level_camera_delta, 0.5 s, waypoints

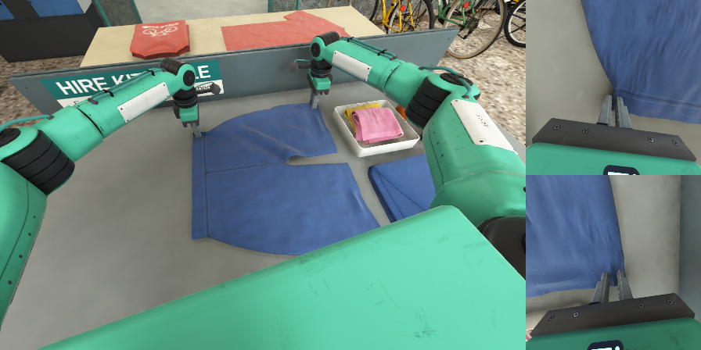R 195 530 715, 1 100 0, -15 0 99, 16. L -224 528 554, 1 100 -1, 19 -1 -98, 8. Base. Camera 545, 0 82 58, 100 0 0

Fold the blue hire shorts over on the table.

R500504500500500500494 L500504500500500500499 B500500500
